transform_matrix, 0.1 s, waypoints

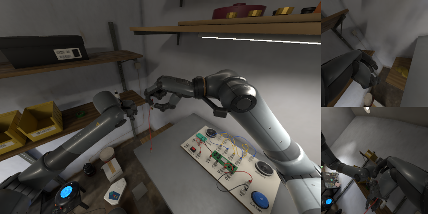R 422 29 1275, 11 66 -74, 12 74 67, 1, tips 17 33 108, 25 55 110, 6 45 65, -13 42 58. L 591 150 1082, 14 -16 -98, -99 0 -14, 23, tips 17 -27 123, 25 -66 124, 6 -67 124, -13 -41 67. Base. Head 0 36. Camera 138 0 1471, 81 0 -59, 0 -100 0
right matrix: -0.988 0.116 0.106 0.422 0.157 0.735 0.659 0.029 -0.002 0.668 -0.744 1.275; gripper: 0.001; thumb: 0.017 0.033 0.108; index: 0.025 0.055 0.110; middle: 0.006 0.045 0.065; ring: -0.013 0.042 0.058
left matrix: -0.024 -0.990 0.138 0.591 -0.987 0.001 -0.161 0.150 0.159 -0.140 -0.977 1.082; gripper: 0.023; thumb: 0.017 -0.027 0.123; index: 0.025 -0.066 0.124; middle: 0.006 -0.067 0.124; ring: -0.013 -0.041 0.067
base: 0.000 0.000 0.000
head: 0.002 0.629

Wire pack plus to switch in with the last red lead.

right matrix: -0.986 0.127 0.108 0.422 0.166 0.736 0.657 0.028 0.004 0.666 -0.746 1.275; thumb: 0.018 0.037 0.106; index: 0.025 0.050 0.107; ring: -0.013 0.041 0.059
left matrix: -0.018 -0.991 0.132 0.591 -0.987 -0.003 -0.161 0.150 0.160 -0.134 -0.978 1.082; gripper: 0.024; thumb: 0.017 -0.026 0.123; index: 0.025 -0.067 0.124; middle: 0.006 -0.066 0.124
base: 0.000 0.000 0.001
head: 0.008 0.635
